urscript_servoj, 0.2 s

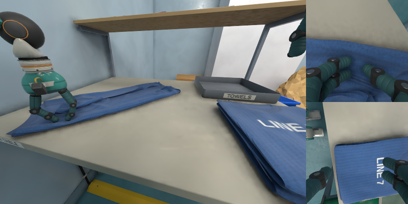R joints 100 71 -54 137 98 -97 91, 366 -159 214, 17 0 -99, 99 -1 17, 80, tips 0 -49 146, 12 48 147, -12 48 147. L joints 50 94 -47 118 84 -72 -2, 392 388 21, 0 1 -100, -73 69 0, 16, tips 0 17 145, 12 -16 147, -12 -16 146. Torso joints 427. Base. Head 14 26. Camera 191 23 212, 87 22 -43, 25 -97 0
servoj([1.7516, 1.2340, -0.9345, 2.3943, 1.7066, -1.7005, 1.5843]) # right
rq_move(94) # right
set_thumb([0.000, -0.049, 0.146]) # right
set_index([0.012, 0.048, 0.147]) # right
set_middle([-0.012, 0.048, 0.147]) # right
servoj([0.8789, 1.6324, -0.8117, 2.0592, 1.4704, -1.2506, -0.0407]) # left
rq_move(223) # left
set_thumb([0.000, 0.017, 0.145]) # left
set_index([0.012, -0.016, 0.147]) # left
set_middle([-0.012, -0.016, 0.146]) # left
set_torso([0.427])
set_base([0.000, 0.000, 0.0000])
set_head([0.2489, 0.4489])

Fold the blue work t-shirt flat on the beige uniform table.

rq_move(93) # right
set_thumb([0.000, -0.050, 0.146]) # right
servoj([0.8779, 1.6289, -0.8135, 2.0597, 1.4655, -1.2501, -0.0375]) # left
rq_move(222) # left
set_head([0.2465, 0.4477])
